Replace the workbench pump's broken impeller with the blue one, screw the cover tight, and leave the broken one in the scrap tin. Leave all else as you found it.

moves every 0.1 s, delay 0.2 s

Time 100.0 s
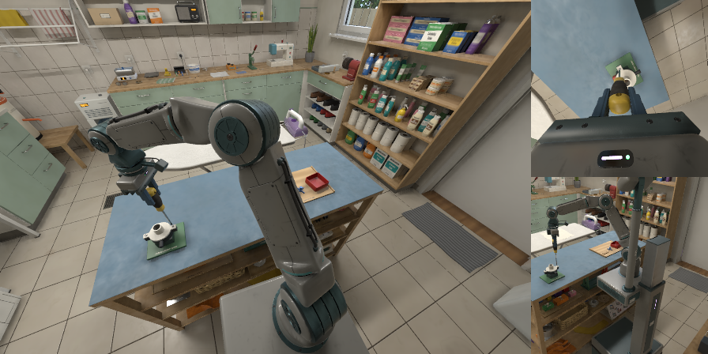C544 R411614341499600501475500403031e492537313 E482544

R501500501499561499500
R501500501500560499500
R501500500500560500500
R500500499500560500500
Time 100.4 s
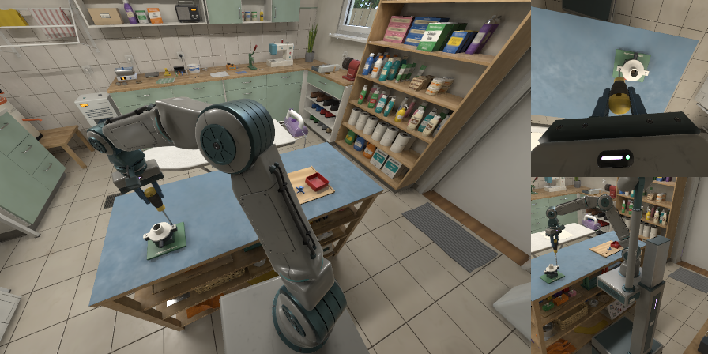C544 R411614342500600501409501459031e489535308 E482544

R501500500500560499500
R501500500500560499500
R500500500500561500500
R500499500500561500500e496500494
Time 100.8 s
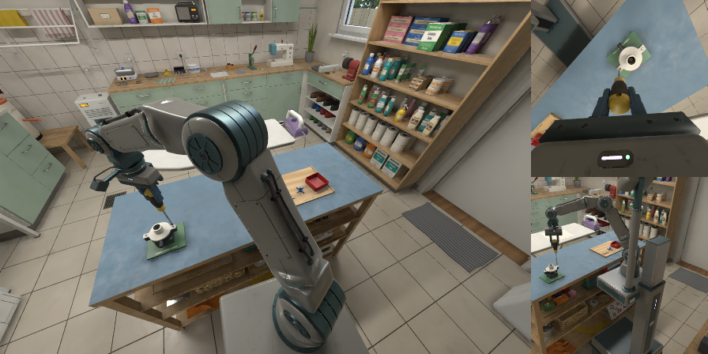C544 R411614341502600501411501545031e487535303 E482544

R500499500500560500500
R500501500500560500500
R500501499500556500500
R500503499500535499500
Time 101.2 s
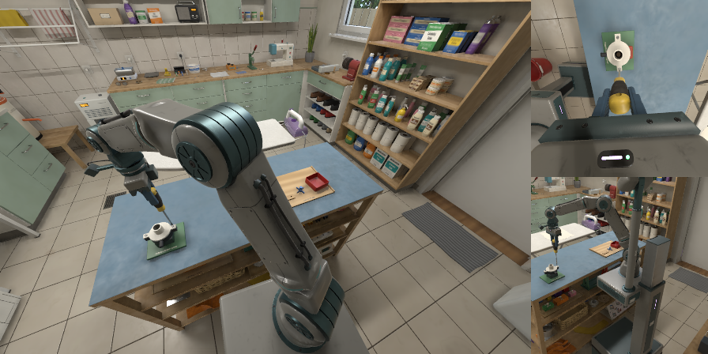C544 R411614341502600500480501598031e484535300 E482544

R500505500500513500500
R500505501
R501503500500500500500
R500504500
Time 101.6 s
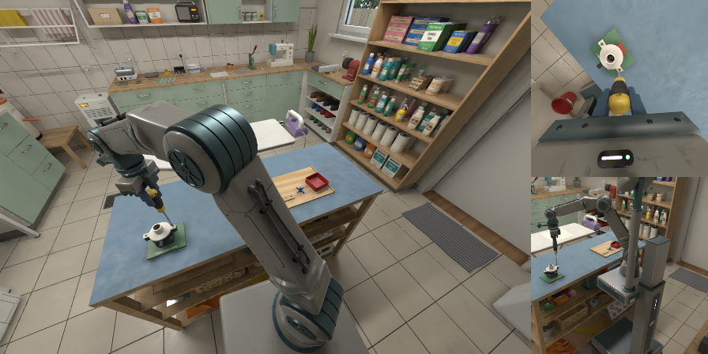C544 R411616341501600499512501599031e483535299 E482544

hold
hold
R500504501500477500500
R501503501500453500500
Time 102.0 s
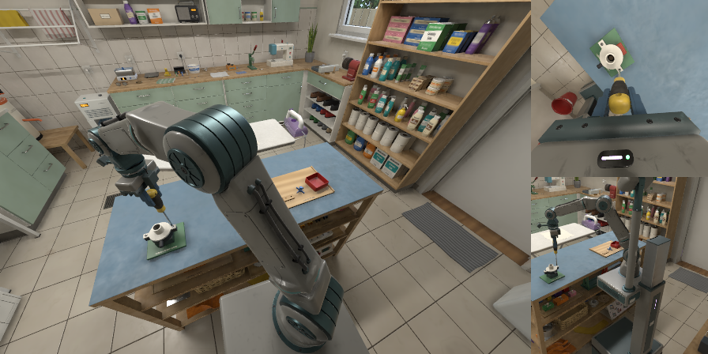C544 R411615341501600499512501599031e483535299 E482544

R501503501500443500500
R501503500500443500500
R501503500500443500500
R501503501500442500500
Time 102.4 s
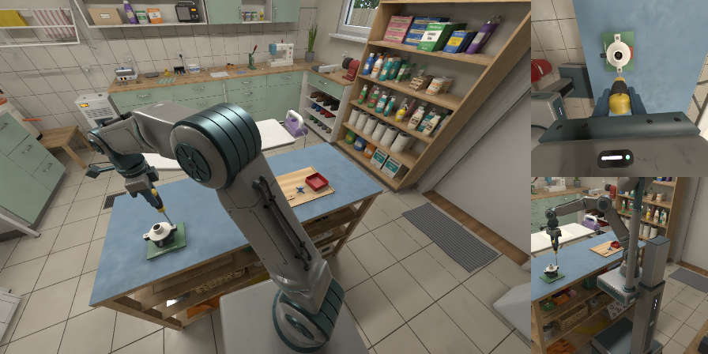C544 R411616341501600500442500581031e485535302 E482544

R500503501500442500500
R500503501500445500500e506502512
R500503500501458500500
R501503500500472500500
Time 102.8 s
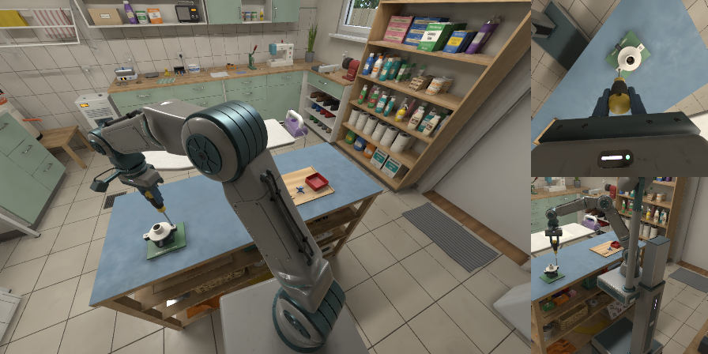C544 R411616341500600501401500512031e488535306 E482544

R500503501500479500500
R500503501500480499500
R500503501500480500500
R501503500501478500500
